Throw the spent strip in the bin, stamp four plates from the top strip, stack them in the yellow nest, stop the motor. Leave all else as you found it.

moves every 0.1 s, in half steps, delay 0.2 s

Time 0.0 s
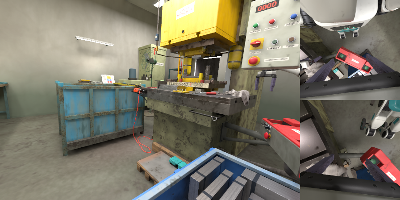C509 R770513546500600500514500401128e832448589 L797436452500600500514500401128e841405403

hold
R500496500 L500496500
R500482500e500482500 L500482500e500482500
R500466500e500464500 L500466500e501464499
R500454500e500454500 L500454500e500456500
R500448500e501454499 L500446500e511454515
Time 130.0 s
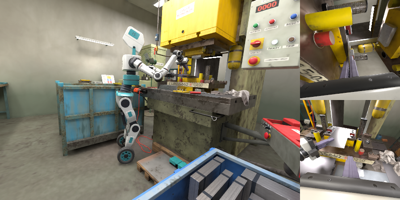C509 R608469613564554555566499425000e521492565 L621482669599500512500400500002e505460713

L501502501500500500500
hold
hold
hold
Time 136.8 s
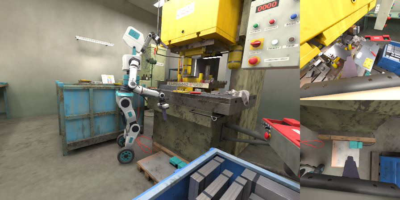C509 R546602566522597510554496416000e459517547 L552400659577561481476500403000e470393731

hold
hold
hold
hold
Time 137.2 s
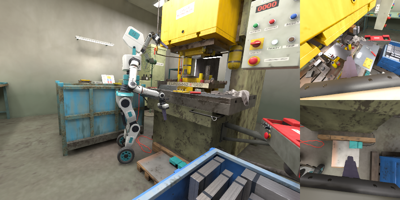C509 R546602566522597510554496416000e459517547 L552401659577561481476500403000e470393731

hold
hold
hold
hold
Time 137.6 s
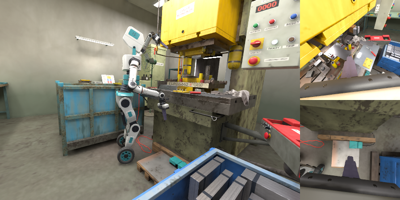C509 R546602566522597510554496416000e459517547 L552401659577561481476500403000e470393731

hold
hold
hold
hold
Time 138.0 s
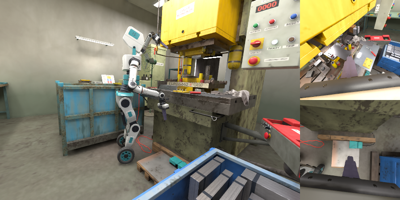C509 R546602566522597510554496416000e459517547 L552401659577561481476500403000e470393731

hold
hold
hold
hold
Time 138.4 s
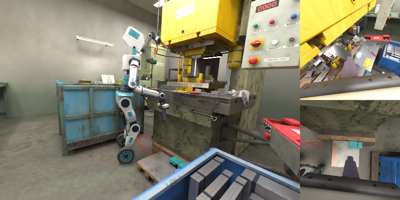C509 R546602566522597510554496416000e459517547 L552401659577561481476500403000e470393731

hold
hold
hold
R500502500 L500502500
